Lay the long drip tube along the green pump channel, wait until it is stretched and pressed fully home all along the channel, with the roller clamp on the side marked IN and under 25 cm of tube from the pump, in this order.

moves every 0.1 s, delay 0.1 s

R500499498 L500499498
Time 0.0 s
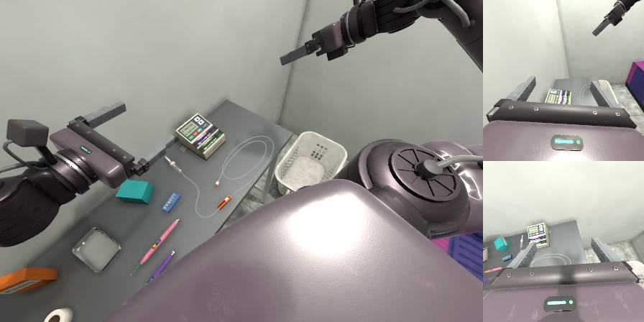C557 R536564376436563545566514574110e615547284 L454565315545519587583526452110e390589198

R500496498 L500497498
R500489498e500491502 L500490499e500491501
R499482499e500481501 L500481499e501482500
R500477498e500476501 L499477498e500478500
R500477498e500479501 L499478497e500479501
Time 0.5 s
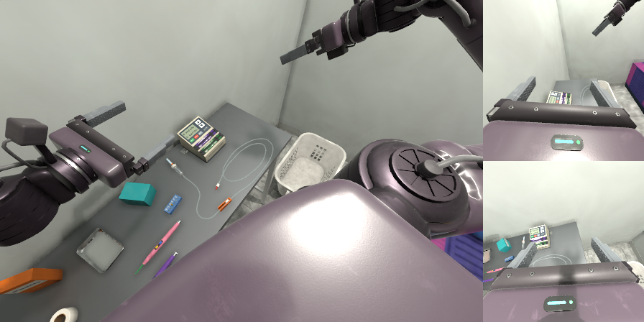C557 R536563376436563545566514574110e615548284 L454564315545519587583526452110e390590198

R500480498e500480501 L500481498e500481500
R500487499e500485500 L500487499e501487499
hold
hold
R499499498
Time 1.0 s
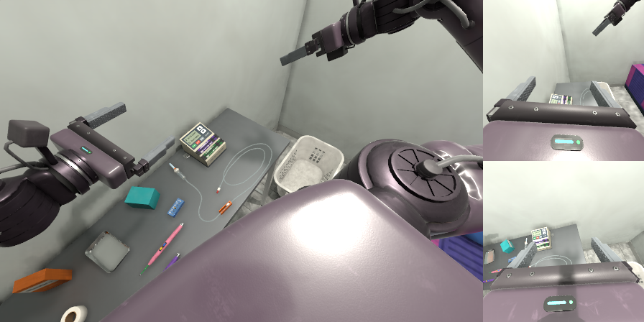C557 R536564376436563545566514574110e615547284 L454565315545519587583526452110e390589198

hold
L500499498
B500498501
B498493503
B497485507
B495477510
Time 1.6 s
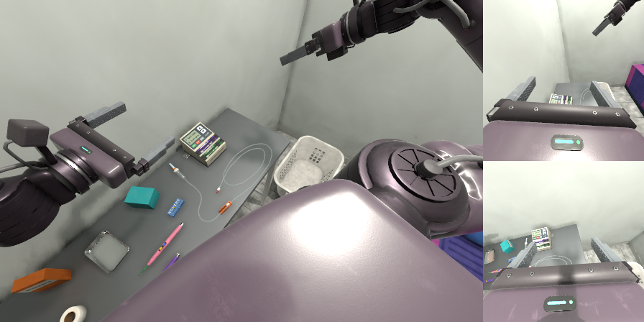C557 R536564376436563545566514574110e616547284 L454565315545519587583526452110e391589199

B493469513
B492461517
B491455520
B490451522
B490447523
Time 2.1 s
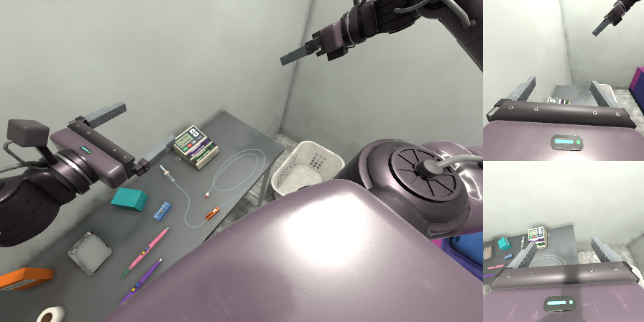C557 R536563376436563545566514574110e618547287 L454564315545519587583526452110e393589199

B489444524
B489443525
B489443526
B489443525
B489445524
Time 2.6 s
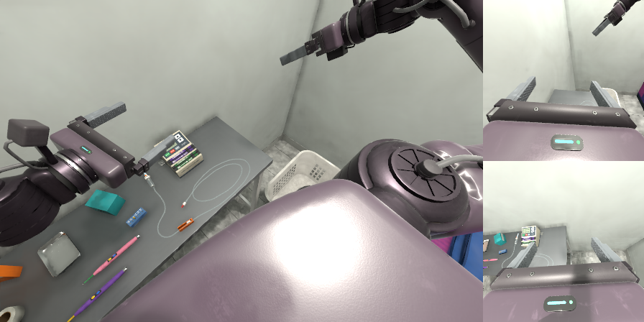C557 R536564376436563545566514574110e615547284 L454565315545519587583526452110e390589198

B490449522
B491454521
B492460518
B493466515
B494473512
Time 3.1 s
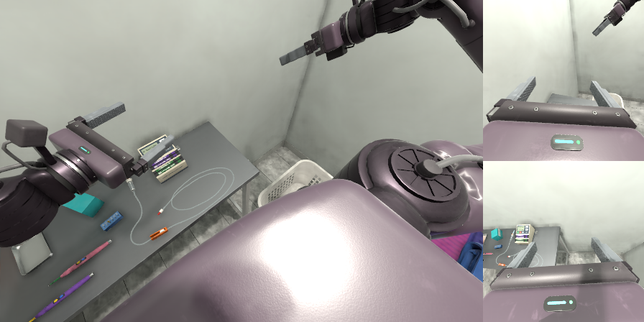C558 R535564376436563545566514574110e616547286 L453565315545519587583526452110e391589198

B496481509
B498489505
hold
hold
hold
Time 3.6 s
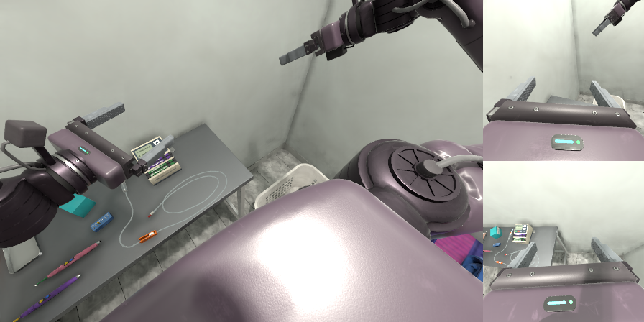C558 R535564376436563545566514574110e614547284 L453565315545519587583526452110e389589197

hold
hold
hold
hold
hold
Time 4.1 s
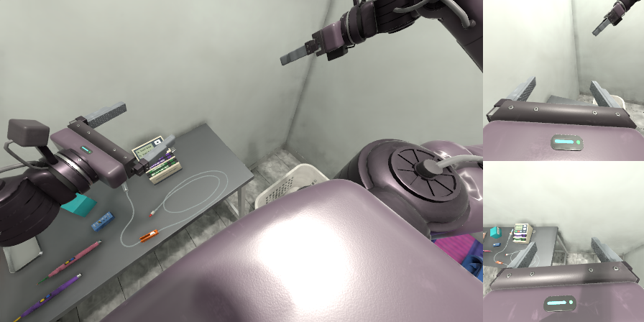C557 R536564376436563545566514574110e615547284 L454565315545519587583526451110e390589198

hold
hold
R494507492501496499460 L499507496498501501460
R487516485501491497460 L499516493495502503460
R481522479501487495460 L498523491492503504460
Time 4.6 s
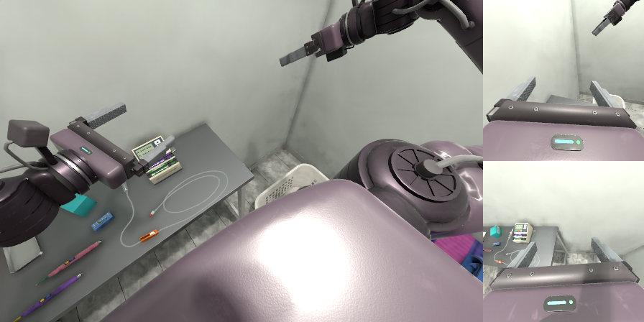C557 R535565375436563544564513576110e615547284 L454566314545521587583526451110e390589198

R476526475502484495460 L496528489490503505460
R475529474502483495460 L495530489490503506460
R476529474502482494460 L497529489490504506460
R477528474502482494467e497500514 L497528489490504505470
R478527474502483495500 L497528489490503505500
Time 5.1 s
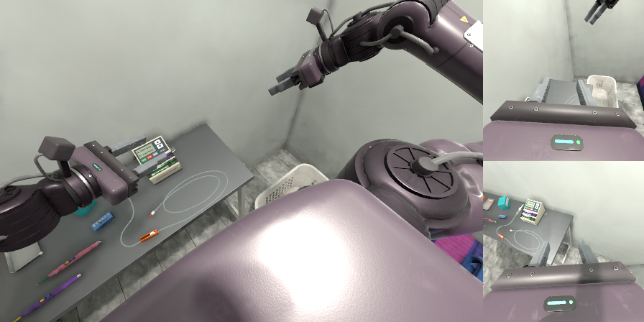C557 R522580363432569526540505592049e615545286 L452581310547540579577525441045e388586196

R478526475502483495500 L497528489490503505500
R478527475502482494500 L497527488490503505500
R479527475502483494500 L496527488491503506500
R479527475502483494500 L496527489491504506500
R479527475502482494500 L496527489490504505500
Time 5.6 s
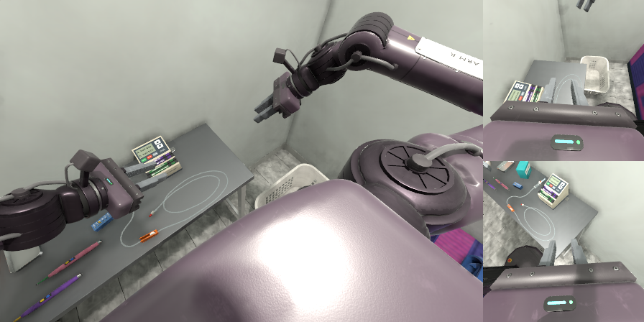C557 R510596350435575506507499600030e612544295 L450597304547558567571520433030e387584196

R480527476502483494500 L497527489490503505500
R480527476501483494500 L497527489490503505500
R480527476502483494500 L496526488490503505500
R479527476502483495500 L496526488490504506500e498496511
R479527475502483495500 L496527488490504506500e496491512
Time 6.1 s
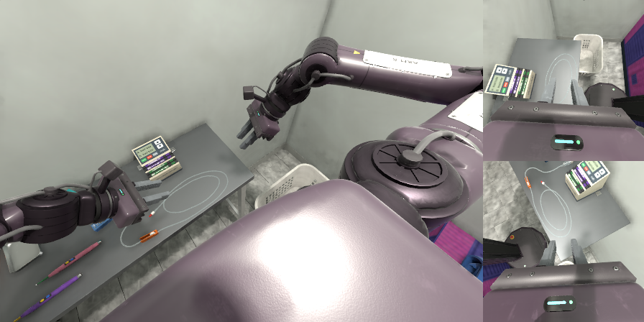C557 R499612337445583488473497596030e604546312 L448612299544574551565513425030e386583200

R480527476502483494500 L496527488490503505500e494487510
R480528476502483494500 L495528488490503505500e495489511
R478528475502483494500 L495528488491503506500e496490512
R479527476502484495500 L496526488491504505500e496488514
R484522480502487496500e465510521 L496521490492503504500e497488513
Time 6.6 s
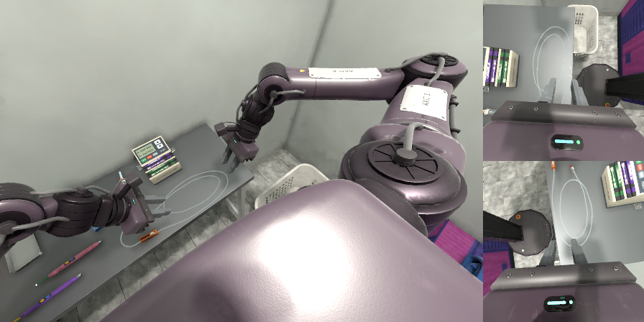C558 R487628324461588474443498582030e586554329 L446628293538586533558505419030e384578206

R489516485501490497500 L498515492494502503500e499494510
R494507492501495498500 L500508495497501502500
L500502497
hold
hold
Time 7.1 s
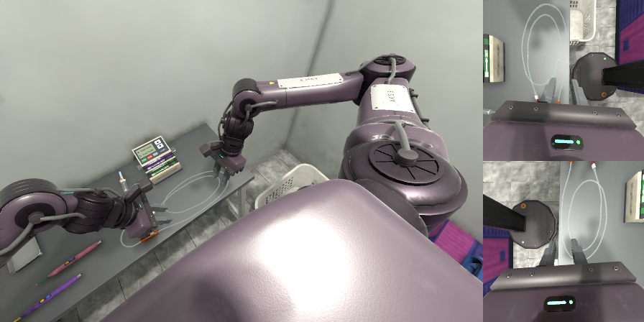C558 R482635317470591471431500572030e575558336 L445636289535591523556500417030e384575210

hold
hold
R500510499500500500486 L501510499500500500486
R500521499 L501521499
R501531499 L501531499
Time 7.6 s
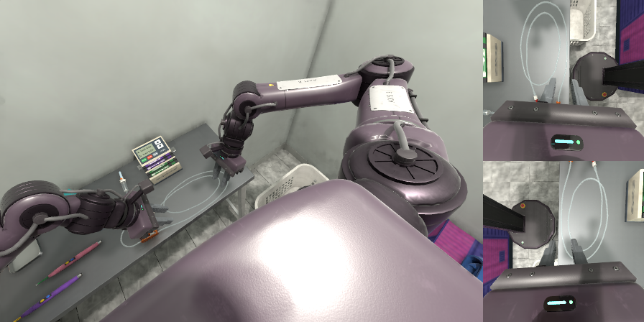C557 R481637318470591471431500572030e575558336 L445637290535591523556500417030e384575210

R501536499 L501536499
R500531499 L501530499
R500522499 L501521499
R501516499 L501516499
R501513498 L500514499
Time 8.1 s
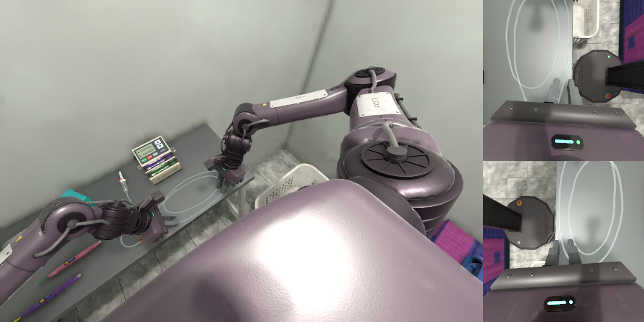C558 R482655318470591471431500572016e572564336 L446654290535591523556500417016e386581209

R501512499 L500512499
R500511500 L500511499
R500506499 L500506499
hold
hold
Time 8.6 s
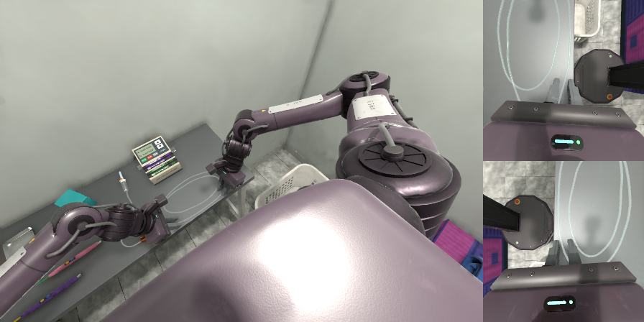C557 R481659318469591471431500572016e571566336 L446659290535591524556500417016e387584209

R501502499500500500485 L500501499500500500484
hold
hold
hold
hold
hold
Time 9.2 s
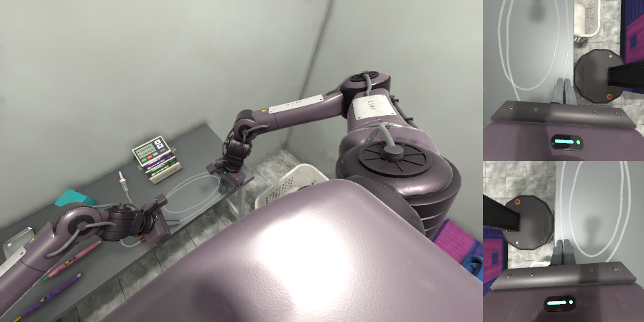C557 R481659318469591471431500572002e571566336 L445659290535591523555500417002e387584209

hold
hold
R498491500501501501500 L499490501501500501500
R496479502502501501500 L497478502
R494465504503501502500 L494465505502499502500
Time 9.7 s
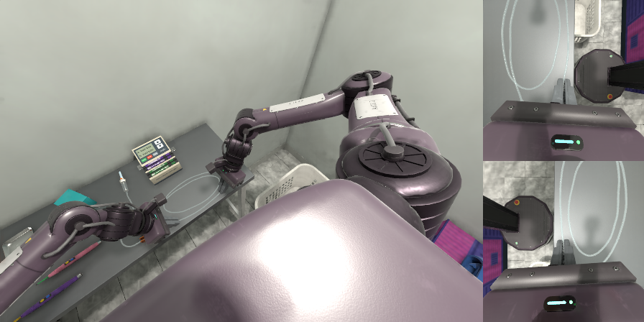C558 R481657318468591472432499573002e572566335 L445656290534591524556501417002e387583208

R491458507504502503500 L491458508504498503500
R484460514505503503500 L483460514505498504500
R476467521506503503500 L475468521505499504500
R468479528506502503500e478496510 L468480527505498504500
R464491532506502503500e472498511 L465490531505498504500
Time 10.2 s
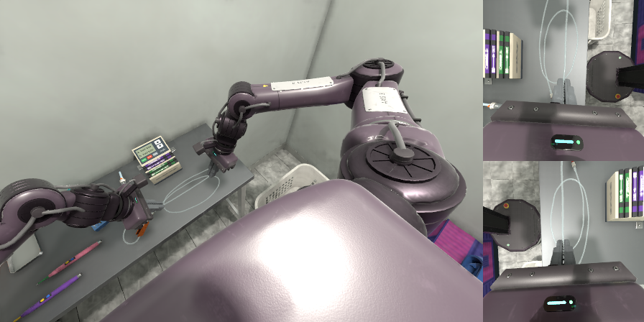C557 R472637327462591482435488575002e571560337 L435637299528590532557511419002e383575210

R464500532506503503500 L463499532505498504500
R465505531505503503500 L464505531505498504500
R466507530505502503500 L465508529505499504500
R468508528505502503500 L468509527504499504500
R475507523505502502500 L474507522503499503500
